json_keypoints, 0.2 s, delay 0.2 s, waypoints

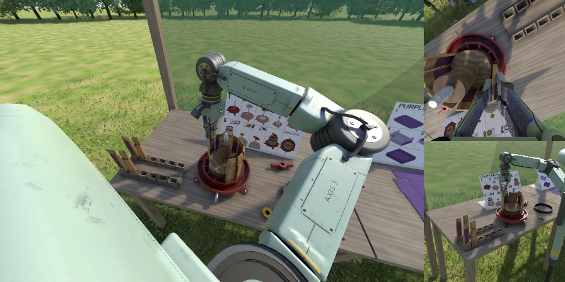R 557 322 977, 0 0 -100, 9 100 0, 7. Base. Camera 220 51 1351, 56 45 -69, 62 -78 0
{"arm": {"points": [557.0, 321.8, 1097.1, 555.5, 308.4, 977.1, 558.0, 335.3, 977.1]}, "base": [0.0, 0.0, 0.000]}

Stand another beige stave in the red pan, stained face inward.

{"arm": {"points": [555.5, 320.5, 1067.1, 554.1, 310.6, 947.1, 556.2, 330.6, 947.1]}, "base": [0.1, 0.1, 0.000]}
